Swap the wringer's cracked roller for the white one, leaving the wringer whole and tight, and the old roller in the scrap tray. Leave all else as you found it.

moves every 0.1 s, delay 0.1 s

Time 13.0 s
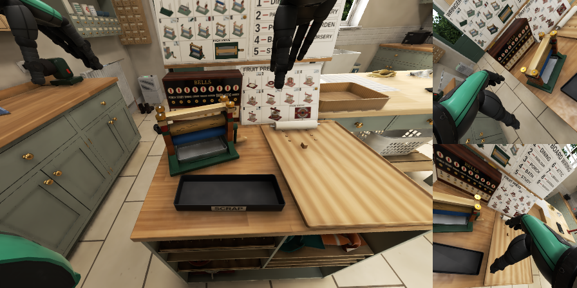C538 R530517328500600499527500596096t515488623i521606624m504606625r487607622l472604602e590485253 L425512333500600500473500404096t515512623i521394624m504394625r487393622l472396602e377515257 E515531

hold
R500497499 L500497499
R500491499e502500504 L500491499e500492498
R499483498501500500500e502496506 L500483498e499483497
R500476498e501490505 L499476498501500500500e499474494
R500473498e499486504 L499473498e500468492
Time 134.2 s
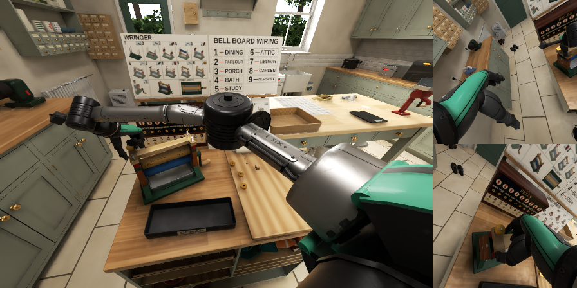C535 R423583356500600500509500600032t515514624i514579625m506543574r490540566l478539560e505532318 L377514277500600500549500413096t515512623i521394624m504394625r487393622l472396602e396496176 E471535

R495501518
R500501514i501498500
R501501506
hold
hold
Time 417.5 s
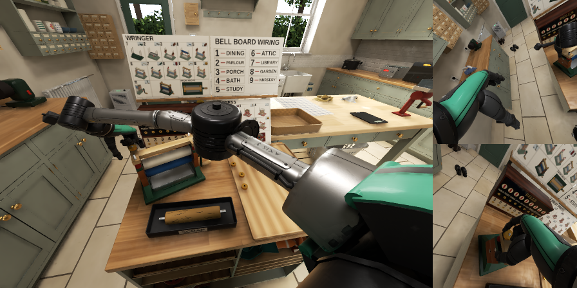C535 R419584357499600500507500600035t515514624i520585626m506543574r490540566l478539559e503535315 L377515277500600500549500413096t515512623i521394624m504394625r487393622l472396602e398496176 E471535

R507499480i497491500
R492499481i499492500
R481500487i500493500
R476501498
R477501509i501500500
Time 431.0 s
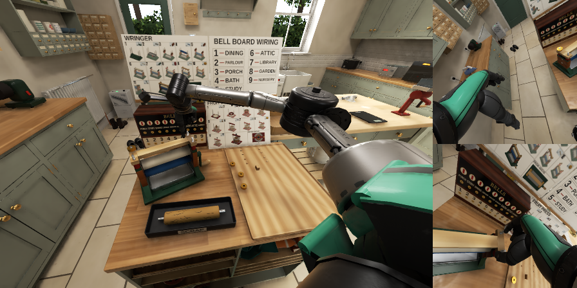C535 R473576383500600500489500599032t515514624i515579626m506543574r490540566l478539559e560533330 L377515277500600500549500413096t515512623i521394624m504394625r487393622l472396602e396496176 E471535

R548514511500494500500
R546522501500494500500
R542528491500494500500
R538532484500494500500
R536534480500494500500
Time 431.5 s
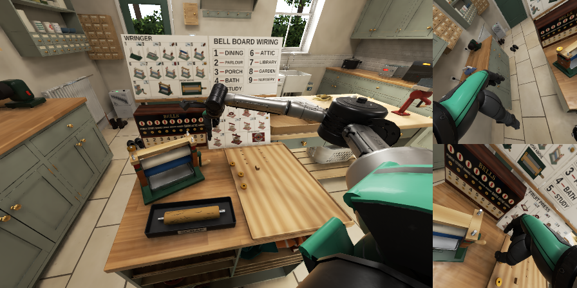C535 R497587385500600501478500597032t515514624i515579626m506543574r490540566l478539559e582537323 L377515277500600500549500413096t515512623i521394624m504394625r487393622l472396602e396496176 E471535

R534534479499494500500
R534534478499494500500
R534535478499494500500
R534535478500495500500
R534535478500495500500
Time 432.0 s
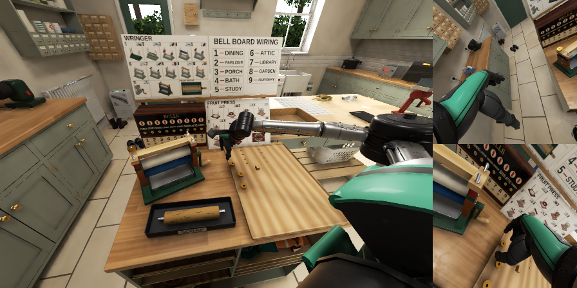C535 R515605373500600500467500594032t515514624i515579626m506543574r490540566l478539559e600540310 L377515277500600500549500413096t515512623i521394624m504394625r487393622l472396602e396496176 E471535

R533535478500494501500
R532534479499494501500
R529530482499495500500
R523524485500497500500
R516518489500498500500
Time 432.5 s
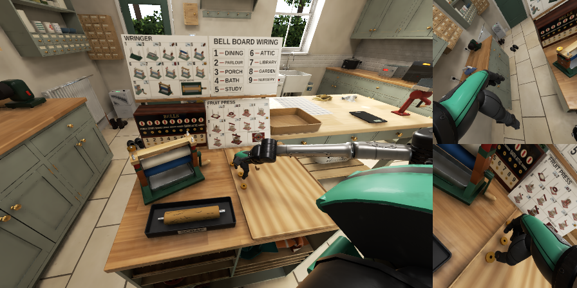C535 R532622363500600500458500591032t515514624i515579626m506543574r490540566l478539559e609539299 L377515277500600500549500413096t515512623i521394624m504394625r487393622l472396602e396496176 E471535

R510512493500498500500
R505506498
hold
R500500500
hold
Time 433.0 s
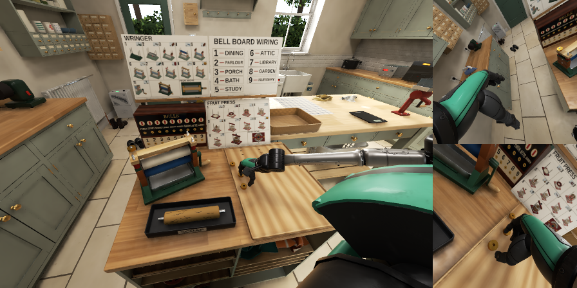C535 R535626360500600500456500590032t515514624i515579626m506543574r490540566l478539559e610538297 L377515277500600500549500413096t515512623i521394624m504394625r487393622l472396602e396496176 E471535

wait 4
R500500501
hold
hold
hold
R500512497500501500500
R500523494500502500500
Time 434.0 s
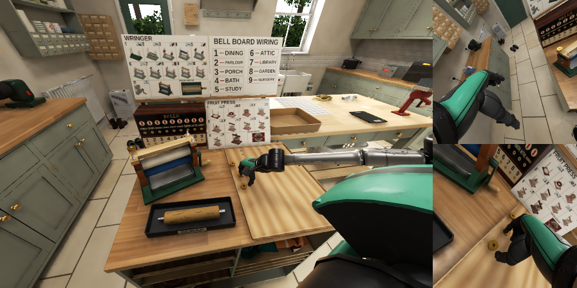C535 R536628360500600500457500590032t515514624i515579626m506543574r490540566l478539559e609539298 L377515277500600500549500413096t515512623i521394624m504394625r487393622l472396602e396496176 E471535

R499525495
R499520498
R500511499
hold
R500500500
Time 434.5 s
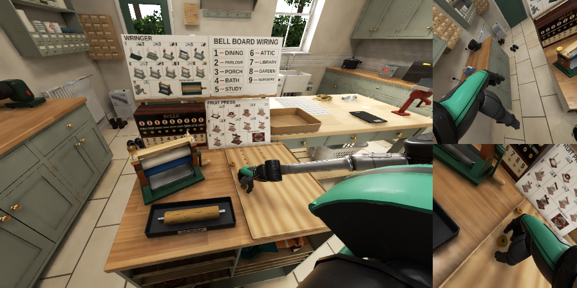C535 R535637359500600500458500591032t515514624i515579626m506543574r490540566l478539559e607541301 L377515277500600500549500413096t515512623i521394624m504394625r487393622l472396602e396496176 E471535

hold
Rt500503500i500497500
Rt500506500i500495500
Ri500495500
Rt500505500i500494500
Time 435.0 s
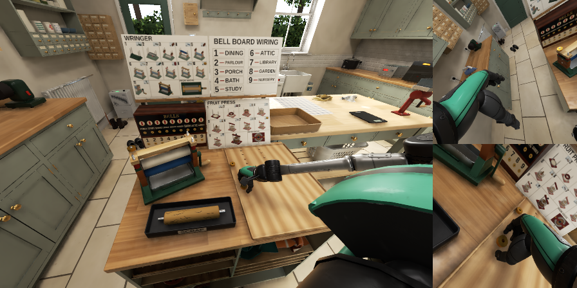C535 R535637359500600500458500591026t515519624i515575626m506543574r490540566l478539559e607541301 L377515277500600500549500413096t515512623i521394624m504394625r487393622l472396602e396496176 E471535

Rt500504500i500494500
Rt500504500i500494500
Rt500504500i500494500
Rt500504500i500494500
Rt500504500i500494500
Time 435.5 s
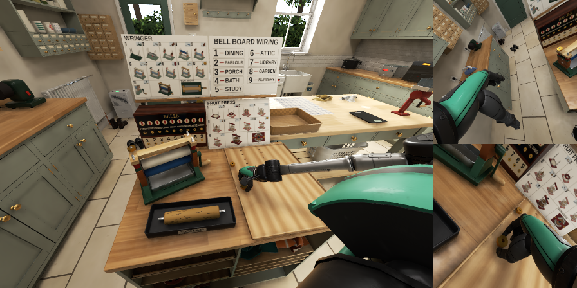C535 R535637359500600500458500591016t515524624i515567626m506543574r490540566l478539559e607541301 L377515277500600500549500413096t515512623i521394624m504394625r487393622l472396602e396496176 E471535

Rt500505500i501493500
Rt500502500i500496499
Rt500507498i501491497m500500499r500500499l501500499
Rt501513496i502486495m500500497r500500497l501500497
Rt501516495i502486495
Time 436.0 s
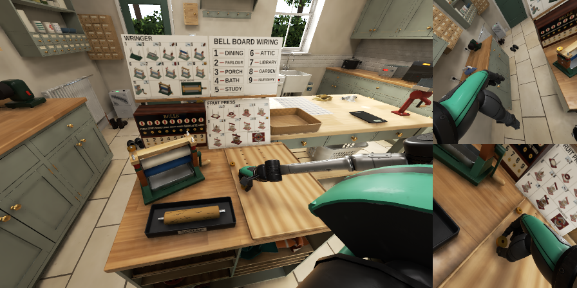C535 R535637359500600500458500591013t515525624i515563625m507543573r490540565l479539558e607541301 L377515277500600500549500413096t515512623i521394624m504394625r487393622l472396602e396496176 E471535

Ri502486496m500500497r500500497
R500497500m500500497r500500497l501500498
R500485500m500500497l501501498
R498472501m500500497r500500497l500501498
R492464505500498500500m500500497r500500497l500500498
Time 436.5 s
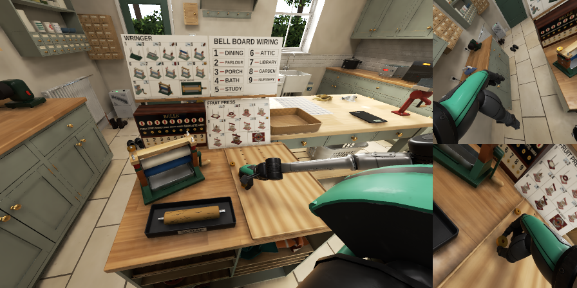C535 R535633359500600500458500591012t515527624i515564626m507544569r490540561l479540555e608540300 L377515277500600500549500413096t515512623i521394624m504394625r487393622l472396602e396496176 E471535

R485462509499496500500
R477463516499494500500t501514497m500500497r500501498l500501498
R470464520500492500500
R467464522500491499500
R466464522500491500500m500501498r499501499l500501499
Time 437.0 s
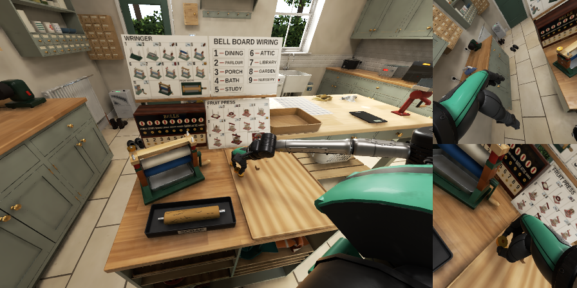C535 R523612367500600499448501585013t515526624i515564626m507544564r490541558l479541552e605539304 L377515277500600500549500413096t515512623i521394624m504394625r487393622l472396602e396496176 E471535

R466463522500491500500
R466463522501491500500e477497524
R466463522501491500500t502515496r500501499e475494524
R466463523501491500500
R466465522500491500500
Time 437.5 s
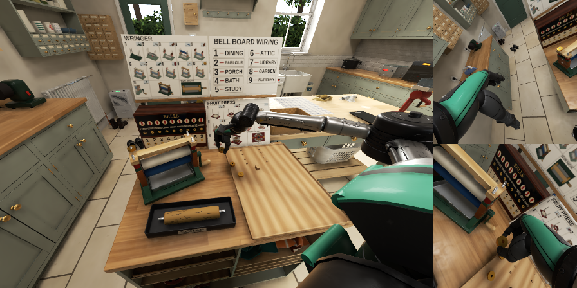C535 R504593379500600500434500575013t515526624i515564626m507545563r490542556l478542551e592538316 L377515277500600500549500413096t515512623i521394624m504394625r487393622l472396602e396496176 E471535

R465464520500491501500
R462467515500491501500
R458471508501490500500
R453478497501490500500
R451485488500490500500
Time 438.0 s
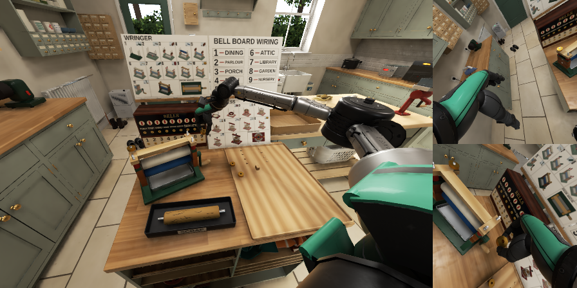C535 R483577385500600500422500562013t515526624i515564626m507545563r490542556l478542551e574535326 L377515277500600500549500413096t515512623i521394624m504394625r487393622l472396602e396496176 E471535

R452492480500490500500
R453496475501491500500
R453499473501491501500
R453500472500491501500e470497505
R454500472500491500500
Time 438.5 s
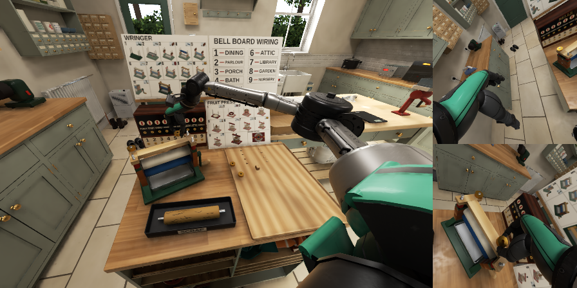C535 R458575372500600500412500548013t515526624i515564626m507545563r490542556l478542551e558534331 L377515277500600500549500413096t515512623i521394624m504394625r487393622l472396602e396496176 E471535

R454499473500491500500
R455500473500492500500
R456500474500492501500
R463499478500493501500
R471500482500494500500
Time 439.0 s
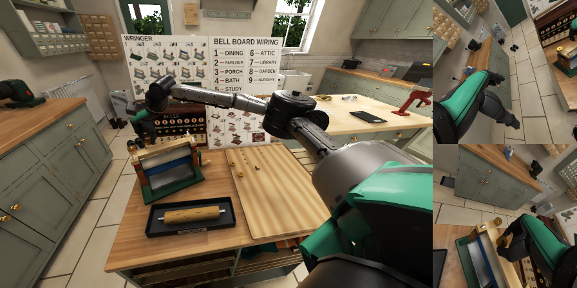C535 R436575360500600500406500535013t515526624i515564626m507545563r490542556l478542551e543534331 L377515277500600500549500413096t515512623i521394624m504394625r487393622l472396602e397496176 E471535

R481502488501496500500
R488503493
R495503497500499501500
hold
hold
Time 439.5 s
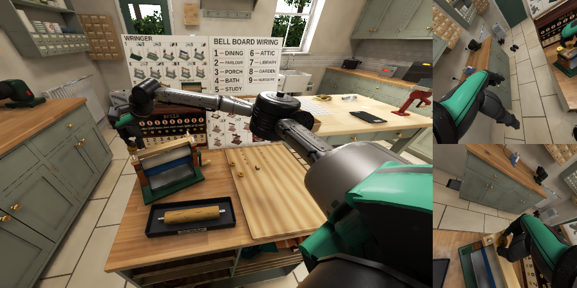C535 R429577355500600500405500530013t515526624i515564626m507545563r490542556l478542551e534535330 L377515277500600500549500413096t515512623i521394624m504394625r487393622l472396602e396496176 E471535

hold
hold
R497499493
R494500487
R494501487
R496503491
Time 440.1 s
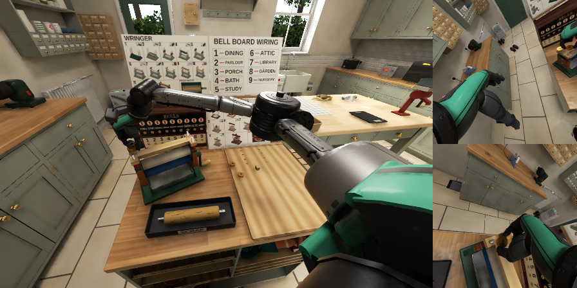C535 R427577352500600500405500530013t515526624i515564626m507545563r490542556l478542551e533535330 L377515277500600500549500413096t515512623i521394624m504394625r487393622l472396602e396496176 E471535

R498505495
R499507498
R500504500
hold
hold
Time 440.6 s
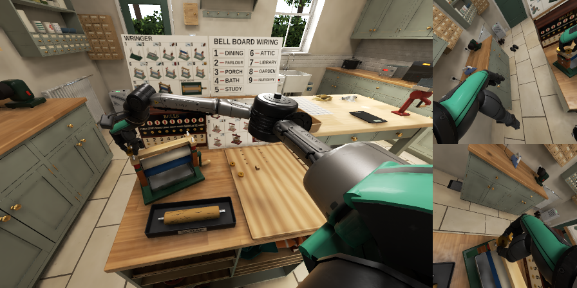C535 R426579351500600500405500530013t515526624i515564626m507545563r490542556l478542551e533535330 L377515277500600500549500413096t515512623i521394624m504394625r487393622l472396602e396496176 E471535

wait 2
R501501500
R501502500
R500504500
R500505500
R500506500
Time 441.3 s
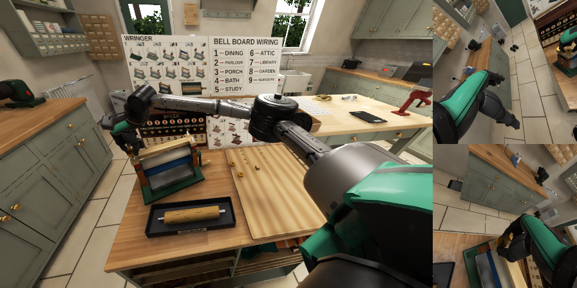C535 R426580351500600500405500530013t515526624i515564626m507545563r490542556l478542551e533536330 L377515277500600500549500413096t515512623i521394624m504394625r487393622l472396602e396496176 E471535

R500506500
R500506500
R500505499
R500505499
R501505500
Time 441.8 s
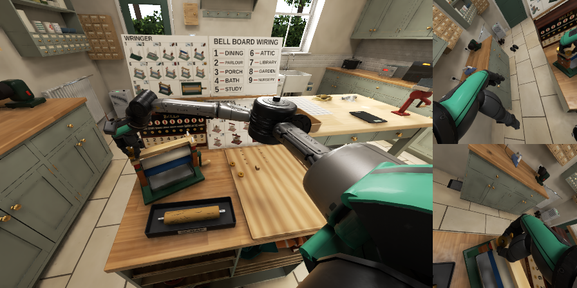C535 R426583351500600500405500530013t515526624i515564626m507545563r490542556l478542551e533537330 L377515277500600500549500413096t515512623i521394624m504394625r487393622l472396602e396496176 E471535

hold
R500502500
R500500500
Rt500514496r500501499
hold
hold
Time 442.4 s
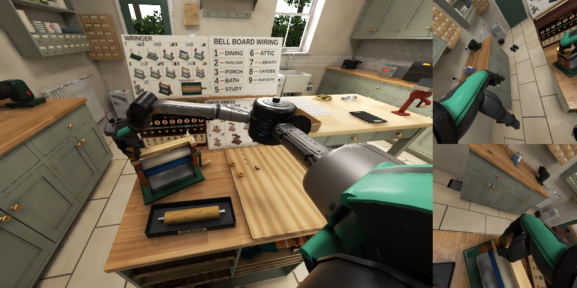C535 R426584351500600500405500530013t515526624i515564626m507545563r490543556l478542551e533538330 L377515277500600500549500413096t515512623i521394624m504394625r487393622l472396602e396496176 E471535

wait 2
R501500501
R501500501500503500500
R501501500500518500500
R501501500499534499500
R500501500499542499500
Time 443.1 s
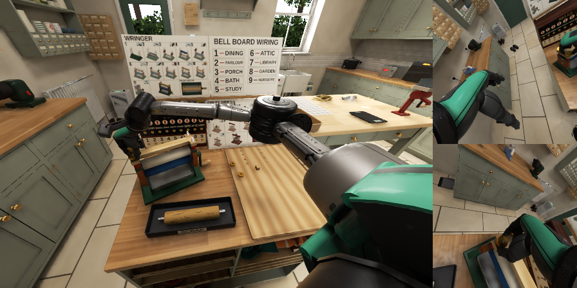C535 R427584351500600499415500553013t514527624i515564626m507545563r490543556l478542551e532535330 L377515277500600500549500413096t515512623i521394624m504394625r487393622l472396602e396496176 E471535

R500501500500544500500
R500501500500544500500
R500501500500541500500t503514497i503485495
R500500500500526499500
R500500500500510499500
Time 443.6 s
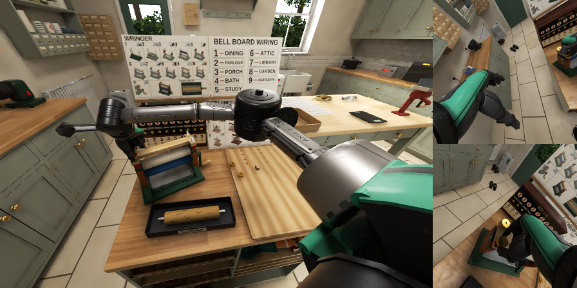C535 R427584351499600500466500594013t513526624i516563625m507545563r490543556l478542551e523532327 L377515277500600500549500413096t515512623i521394624m504394625r487393622l472396602e396496176 E471535

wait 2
Rt503512497i501490497
Rt501504499i500496499
Rt500499500i500501500
Rt500498500i500501500
Rt500498500i500501500
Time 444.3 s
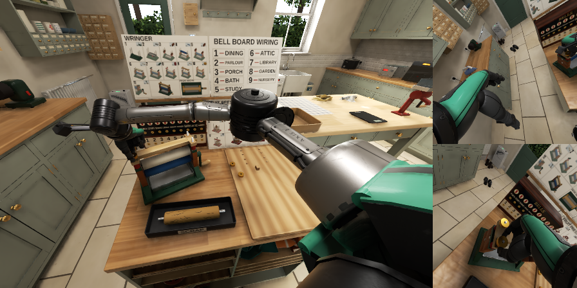C535 R427584351500600500470500595016t513524624i516565626m507545563r490543556l478542551e520532326 L377515277500600500549500413096t515512623i521394624m504394625r487393622l472396602e396496176 E471535

Rt500498500i500502500
Rt500495500i500507500m500500502r500499501l500499501
Rt501490500i500513500m500499506r500499502l500500503
Ri499512500r500500505l500499504
R500500500t501495500m499500506r500499504l501497504
Rm499500506r500499507l501498505
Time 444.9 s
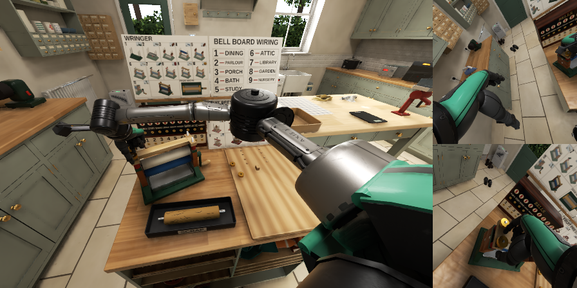C535 R427584351500600500470500595032t514514624i515579626m507544569r490542560l478540555e520532326 L377515277500600500549500413096t515512623i521394624m504394625r487393622l472396602e396496176 E471535

Rt501500500
Rr500499505
Rm500500501r500500502l500500502
R500499500500498500500l500500501
R500499500500486500500
